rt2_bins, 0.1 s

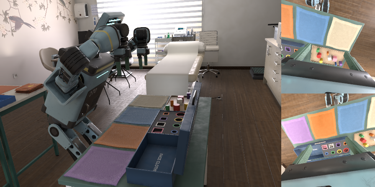R 390 -186 367, 0 0 -100, 0 100 0, 110. L 386 194 310, 0 0 -100, 0 100 0, 110. Base. Camera 860 -1356 654, -30 90 -32, 95 29 -7

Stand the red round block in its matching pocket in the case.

0 128 128 128 128 128 128 0 128 128 128 128 128 128 0 132 115 128
